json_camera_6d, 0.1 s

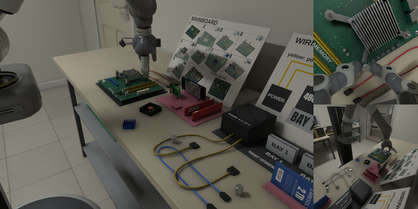R -45 -141 1057, 3 79 62, 3 -62 79, 11, tips 0 -19 175, 30 115 165, 0 16 178, -30 115 165. Camera 434, -2 -88 -47
{"arm": {"position": [-0.045, -0.141, 1.057], "rotation": [-0.999, 0.000, 0.044, 0.035, -0.617, 0.786], "gripper": 0.011, "thumb": [0.000, -0.019, 0.175], "index": [0.030, 0.115, 0.165], "middle": [0.000, 0.016, 0.178], "ring": [-0.030, 0.115, 0.165]}}

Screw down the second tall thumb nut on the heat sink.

{"arm": {"position": [-0.047, -0.142, 1.057], "rotation": [-0.912, -0.178, 0.370, 0.401, -0.584, 0.706], "gripper": 0.000, "thumb": [0.000, -0.013, 0.173], "index": [0.030, 0.107, 0.170], "middle": [0.000, 0.007, 0.175], "ring": [-0.030, 0.107, 0.170]}}
